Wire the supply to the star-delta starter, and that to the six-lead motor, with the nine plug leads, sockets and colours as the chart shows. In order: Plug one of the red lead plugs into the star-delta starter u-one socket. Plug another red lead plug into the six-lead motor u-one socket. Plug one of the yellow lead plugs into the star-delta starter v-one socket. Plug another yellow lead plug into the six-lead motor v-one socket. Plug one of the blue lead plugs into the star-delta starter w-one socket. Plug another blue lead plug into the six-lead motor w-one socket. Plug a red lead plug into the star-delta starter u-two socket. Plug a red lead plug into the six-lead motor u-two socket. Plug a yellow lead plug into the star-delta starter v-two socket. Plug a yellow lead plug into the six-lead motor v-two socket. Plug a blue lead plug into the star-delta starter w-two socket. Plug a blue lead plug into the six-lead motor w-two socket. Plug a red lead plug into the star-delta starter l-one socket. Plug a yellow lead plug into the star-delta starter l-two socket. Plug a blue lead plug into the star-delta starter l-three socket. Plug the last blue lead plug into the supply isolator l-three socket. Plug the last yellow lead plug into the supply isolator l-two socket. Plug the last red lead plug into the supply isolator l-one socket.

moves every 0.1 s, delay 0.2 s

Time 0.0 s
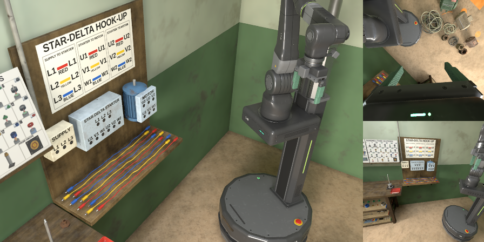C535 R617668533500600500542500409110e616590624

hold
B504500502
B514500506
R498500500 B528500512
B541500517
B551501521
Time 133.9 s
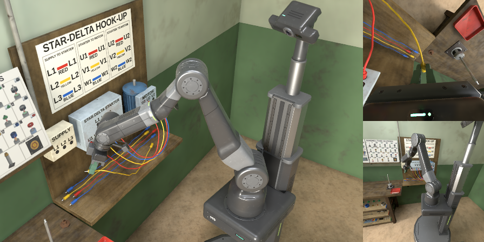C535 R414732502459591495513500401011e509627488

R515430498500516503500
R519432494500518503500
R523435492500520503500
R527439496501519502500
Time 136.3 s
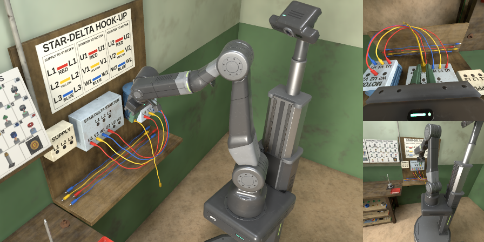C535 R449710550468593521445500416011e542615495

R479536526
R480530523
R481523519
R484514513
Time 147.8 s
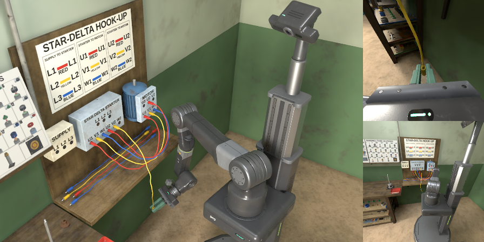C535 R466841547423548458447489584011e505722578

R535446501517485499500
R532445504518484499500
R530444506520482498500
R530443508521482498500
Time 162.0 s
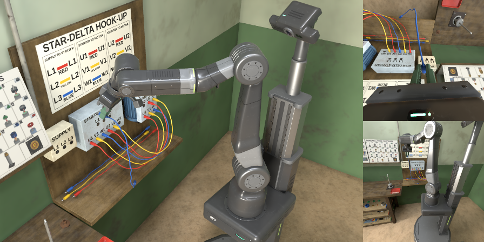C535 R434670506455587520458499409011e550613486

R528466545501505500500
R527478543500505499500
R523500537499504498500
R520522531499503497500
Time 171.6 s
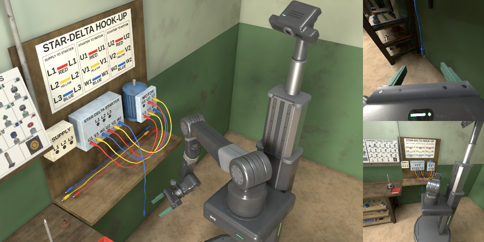C535 R468858562419542459455500589089e515739582

hold
hold
hold
hold
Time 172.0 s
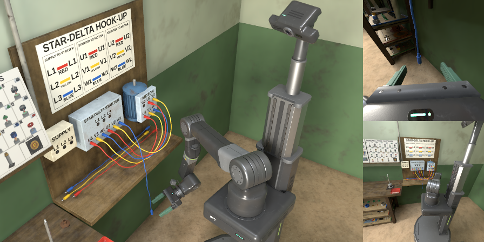C535 R468858561419542460455500589089e515738582

hold
hold
hold
hold
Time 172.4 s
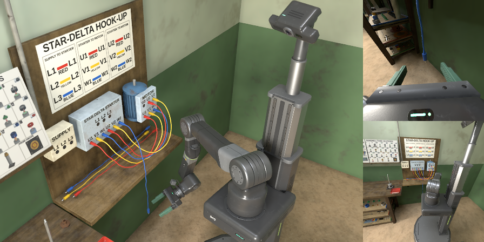C535 R468858561419542460455500589089e515738582

hold
hold
hold
hold
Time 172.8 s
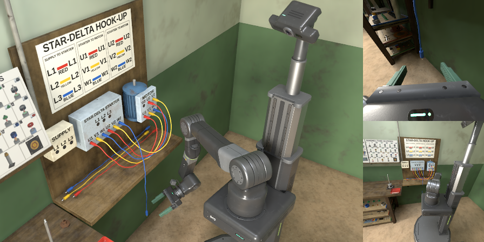C535 R468858561419542460455500589089e515738582

hold
hold
R491500494500501500463
R482500489
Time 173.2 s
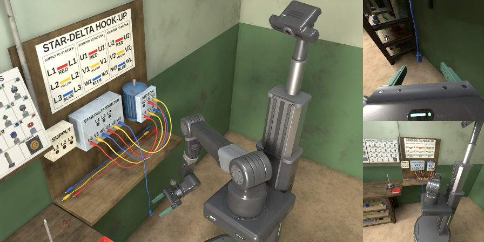C535 R468858561419542460455500589089e515738582

R479500487
R480499488
R482499490
R485499492
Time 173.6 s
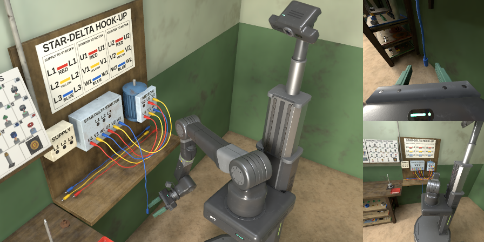C535 R460858557419542460456500590052e510739579

R490499494
R495499497
R498500498
hold
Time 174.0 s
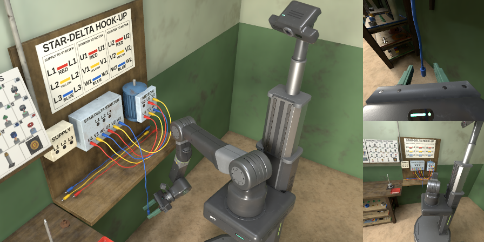C535 R455858554419542460456500590052e504738576

hold
R501499499500500500460
R501499499500500500460
R500500500500500500460
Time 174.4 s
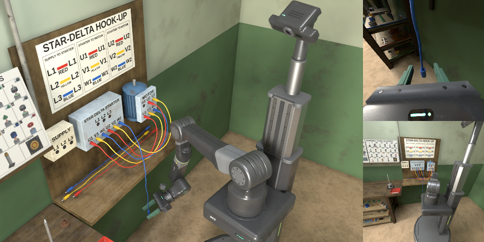C535 R454858554419542460456500590052e504739575

hold
R500499499500500500460
R500499499500500500471
hold
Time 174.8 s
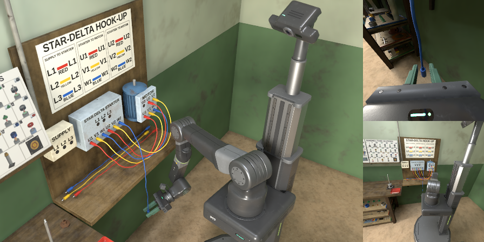C535 R454858554419542460456500590018e504739575

hold
hold
hold
hold
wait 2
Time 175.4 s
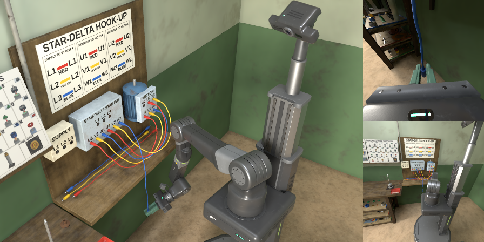C535 R454858554419542460456500590012e504739575

hold
R505494498501499500500
R511487497503497500500
R518476497505496500500
R526467495507494500500
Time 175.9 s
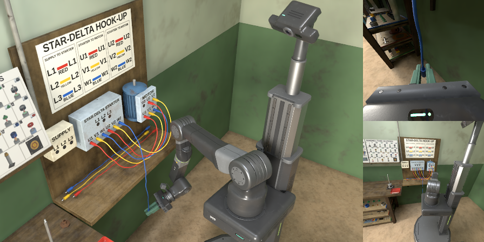C535 R456856554419543460455499589011e504738576

R533459494508492500500
R537453493509490499500
R537449493511489499500
R535448494513487499500
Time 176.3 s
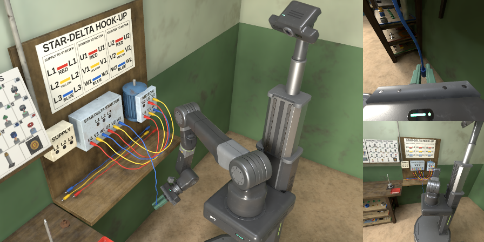C535 R468841552423548457447490584011e508722580

R531447496516485499500
R528445497518483499500
R526444498519482498500
R525444499520481498500
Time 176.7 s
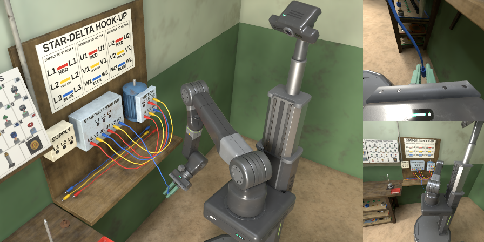C535 R483818550433558455432474568011e516694580

R524443499520481498500
R524443499520481498500
R523443499520481498500
R522443500520481498500
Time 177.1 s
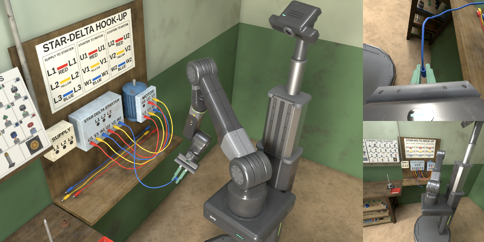C535 R494794550446573458416460537011e521661567

R517443502520481498500
R511443506520482499500
R503442511519483499500
R496441515518483498500
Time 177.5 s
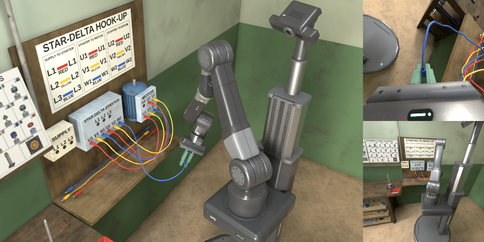C535 R503769551459585469410456499011e531633542

R490441518518483498500
R488441519518483499500
R487440519518484499500
R487441519518484499500
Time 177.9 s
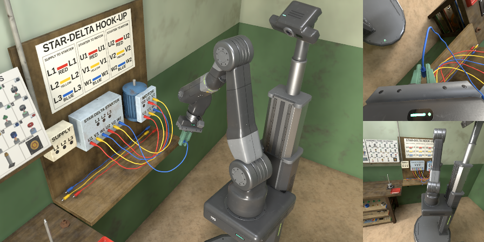C535 R501743558467593484414463464011e543618515

R485446520518484499500
R482453521517485499500
R475469523516486499500
R468486526515487499500
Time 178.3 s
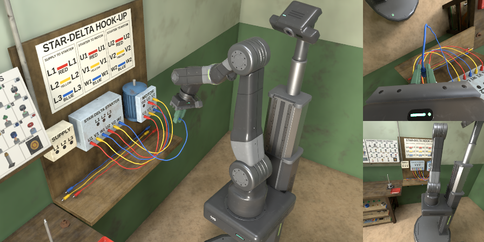C535 R494719567470595502426478437011e553613500

R462503528513488500500
R459513528511490500500
R463517524508493500500
R469516519506496500500
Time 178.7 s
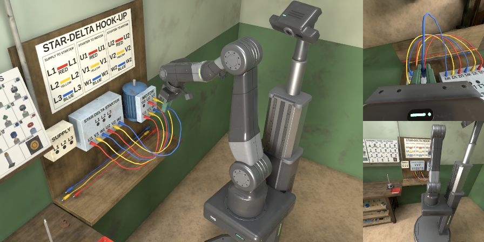C535 R480715579470594516439494421011e548614503

R478512514503498501500
R485508509501499501500
R492505506
R495503503
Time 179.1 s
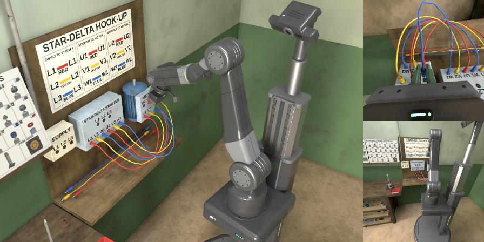C535 R468721587469593520444500417011e536619511

hold
hold
hold
R497500500
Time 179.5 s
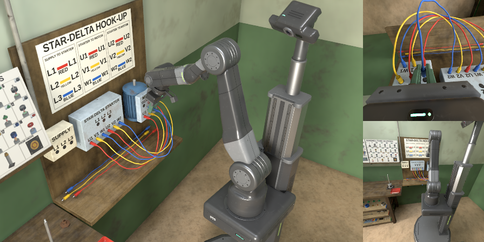C535 R466722589469593520444500417011e533620514

R494500502501500500500
R492500503
R493499503
R493500503
R493499504
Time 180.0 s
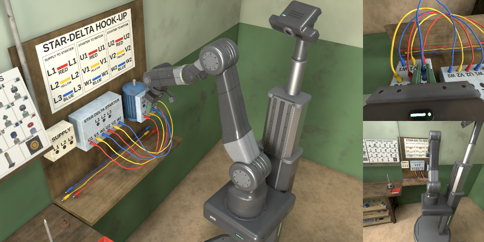C535 R463722590469593521444500417011e532621514

R492498504
R492498504
R492498505
R491499505
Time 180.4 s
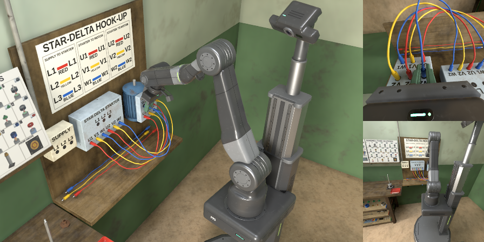C535 R461723591469593521444500417011e529622516

hold
hold
R497499501
R499499500501500501515
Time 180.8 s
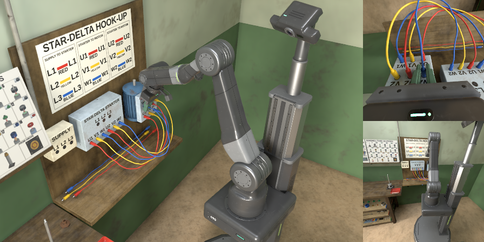C535 R460723592469593520444500417011e528623517

R500499499501500501508
hold
hold
hold
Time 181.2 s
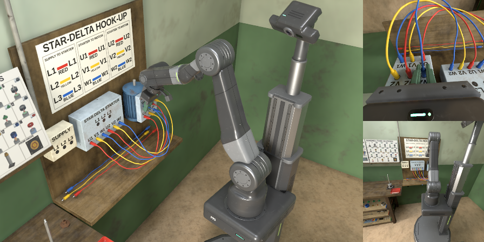C535 R460723592469593521444500417011e529622517

hold
R501498498
R502494498
R503489496
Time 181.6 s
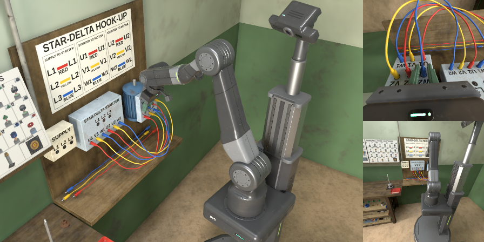C535 R459722592468592521444500417019e529622517

R504482488
R503476479500500500540
R500473465500499500540
R495474453500499500540
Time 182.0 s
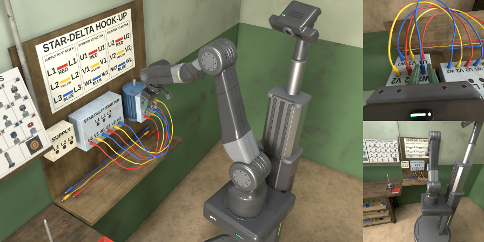C535 R461718590468592521444500417020e532621514

R489480445500498500540
R483488441499496499540
R477496439499493498540
R473502439499491498540
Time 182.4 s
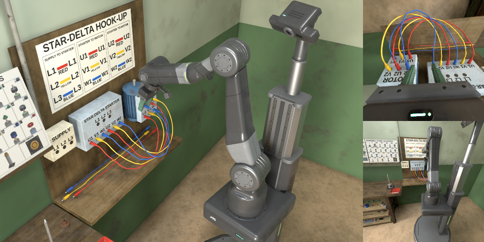C535 R459708571468592521446500416053e540616502

R471506440499489498540
R471508440498488498536
R470510440498488498500
R470510440498488498500
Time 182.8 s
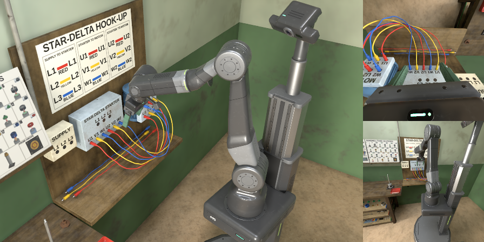C535 R447708545469593517457501410095e540615495

R470510440499488498500
R469513443499487498500
R469521450499486498500
R470530459499485498500
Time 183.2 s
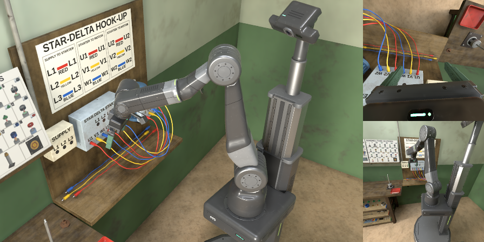C535 R434712519470595510473501404110e532617490

R470541471499482499500
R470550480499481500500
R470556487499480500500
R471559491499479500500
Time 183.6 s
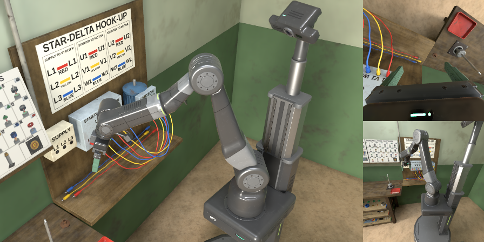C535 R421725501472596502496501400110e517623486

R472559499500478500500
R474557508502477499500
R476555519503476498500
R478553526504475497500
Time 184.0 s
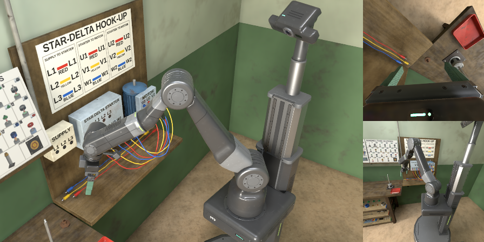C535 R408750497474596493527501404110e496637486

R482547529504476497500
R485540527504479498500
R490528520503485499500
R495517513502491499500
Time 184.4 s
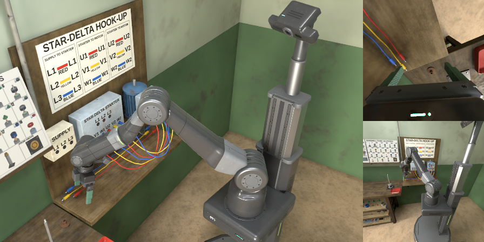C535 R398773507482598490561503420110e477656493

R498506506
hold
R501499500
hold
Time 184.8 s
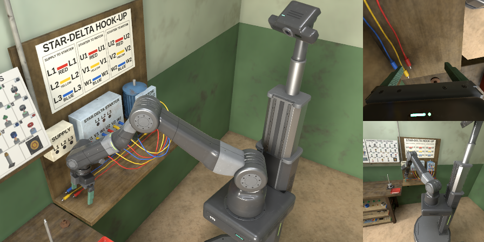C535 R394782513485598490572504431110e472665496

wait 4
R502498501
hold
R501499500
hold
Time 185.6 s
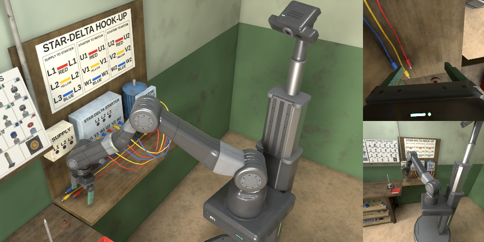C535 R394782513485598490572504431110e472665496

R500503500
R499508501
R498512501500499500500
R499512501
R501510500
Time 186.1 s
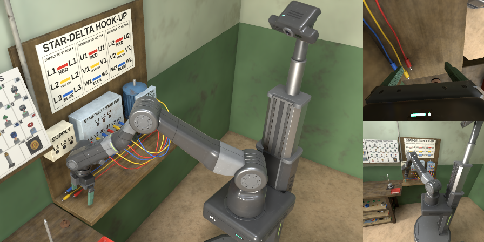C535 R394784513485598490572504431110e471666496

R501505500
R504502501500498500460
R509501502501494499460
R512500503501491497460
